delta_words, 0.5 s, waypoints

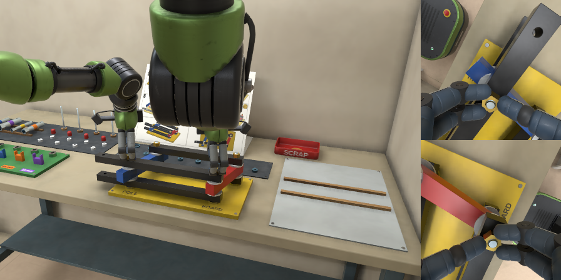R 19 401 778, 1 100 -7, 17 -7 -98, 8, tips 0 -13 129, 12 12 130, -12 12 130. L -211 402 849, 1 100 -7, -16 7 99, 8, tips 0 15 129, 12 -9 131, -12 -11 131. Base. Camera 496, 1 38 93, 100 -2 0

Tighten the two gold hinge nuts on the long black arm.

R right 1 up 2 tipright 1 open 17t500489500i500510500m500510500 L up 1 tipaway 0 open 19t500510500i500485499m500489500 B500500500
